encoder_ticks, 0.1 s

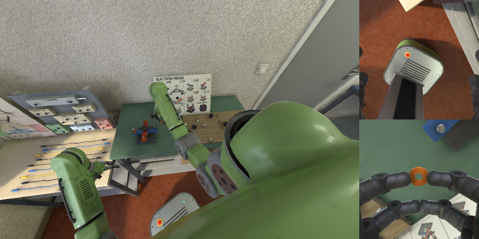R joints 4 9 45 63 107 162 84, 553 -234 113, 0 -1 -100, 94 33 0, 16, tips 18 -16 131, 18 16 131, -18 6 130, -18 -6 130. L joints -1 -31 74 68 123 144 -117, 435 190 70, 0 0 -100, 48 -88 0, 126, tips 18 74 147, 18 -74 147, -18 -74 147, -18 74 147. Torso joints 752. Base. Head -35 52. Camera 95 -44 743, 51 -36 -79, -57 -82 0
2096,2154,2564,2768,3264,3896,3001,16,18,-16,131,18,16,131,-18,6,130,-18,-6,130,2035,1697,2892,2817,3447,3687,715,126,18,74,147,18,-74,147,-18,-74,147,-18,74,147,752,0,0,2048,1651,2636

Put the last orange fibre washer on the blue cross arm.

2049,2176,2555,2750,3282,3880,2959,1,18,-12,129,18,11,129,-18,4,129,-18,-4,129,2035,1697,2892,2817,3447,3687,714,126,18,74,147,18,-74,147,-18,-74,147,-18,74,147,752,0,0,2048,1651,2636
